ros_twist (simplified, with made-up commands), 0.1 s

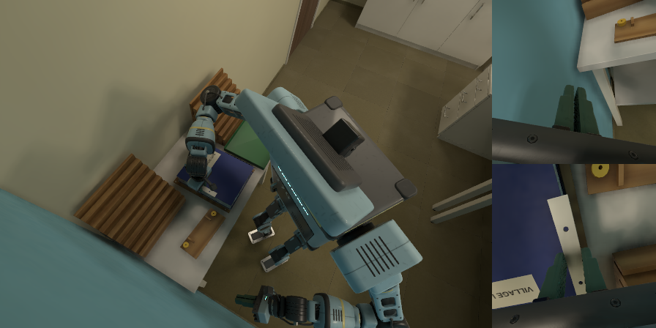R 330 -287 98, 0 -1 -100, 83 56 0, 21. L 371 194 118, 75 -51 -43, -66 -48 -57, 4. Base. Camera 400 170 1126, -26 -41 -87, -90 44 6

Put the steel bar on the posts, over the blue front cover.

right_twist: {linear: {x: -0.019, y: -0.009, z: -0.011}, angular: {x: 0.00, y: 0.00, z: 0.00}}
right_gripper: {position: 0.000}
left_twist: {linear: {x: 0.000, y: 0.000, z: 0.000}, angular: {x: 0.00, y: 0.00, z: 0.00}}
left_gripper: {position: 0.007}
cmd_vel: {linear: {x: 0.000, y: 0.000}, angular: {z: 0.00}}
